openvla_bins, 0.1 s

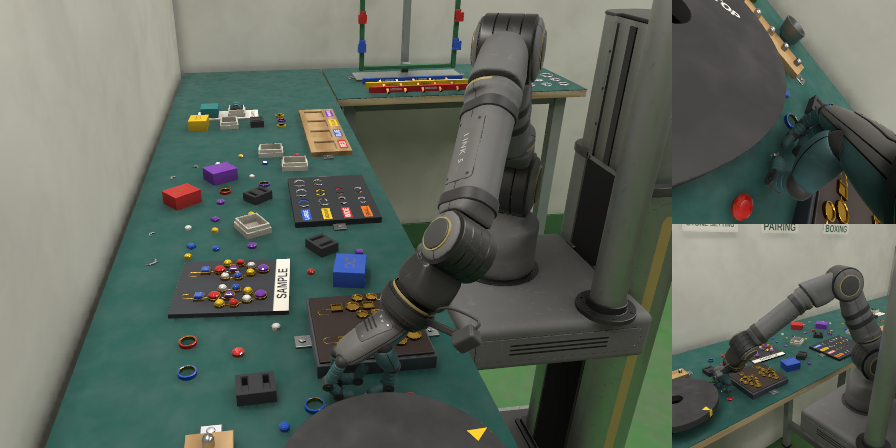R 29 205 720, 0 89 45, -99 6 -12, 6, tips 14 26 91, 15 53 91, 5 37 62. Base. Camera 504, 0 -90 -45

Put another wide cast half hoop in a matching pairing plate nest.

128 129 128 128 128 128 17 128 128 128 128 128 128 128 128 128 128 128 128
